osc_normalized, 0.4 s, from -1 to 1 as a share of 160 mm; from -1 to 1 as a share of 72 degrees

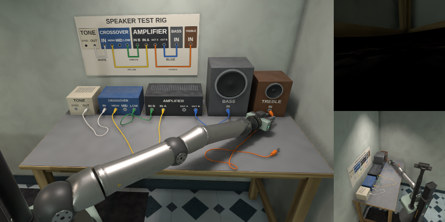R 1001 -33 838, 99 2 -15, -2 100 0, 23. Base. Camera 45 -519 1431, 50 71 -49, 81 -59 -3

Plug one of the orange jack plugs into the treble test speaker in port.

[-0.001, -0.003, 0.015, 0.000, 0.000, 0.000, 0.28, 0.000, 0.000, 0.001]
